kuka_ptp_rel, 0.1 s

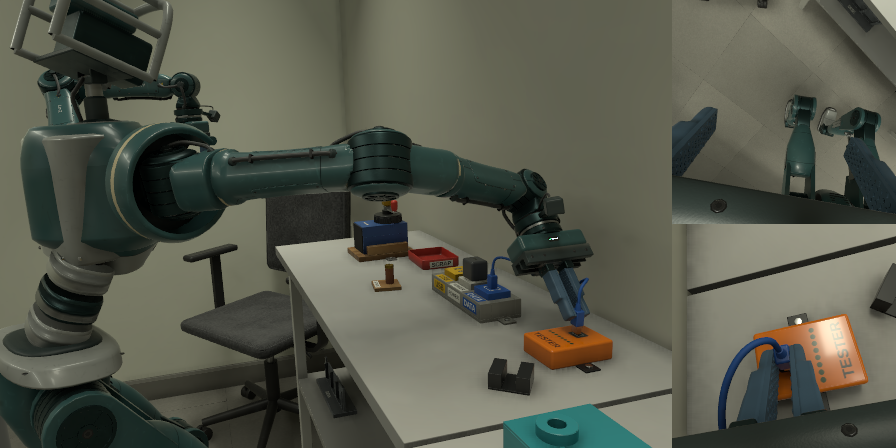R joints 100 62 -119 60 -113 93 -63, 434 -658 63, -32 -58 -75, -88 48 0, 12. L joints -16 127 36 118 -51 86 -136, 346 274 244, 0 0 -100, 0 -100 0, 110. Torso joints 300. Base. Camera -327 -1000 364, 65 73 -20, 74 -67 -6

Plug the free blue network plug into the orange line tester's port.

R: PTP_REL {A1 -0.04, A2 -0.03, A3 0.01, A4 -0.21, A5 0.01, A6 -0.09, A7 -0.15}
R: GRIP(0.4)
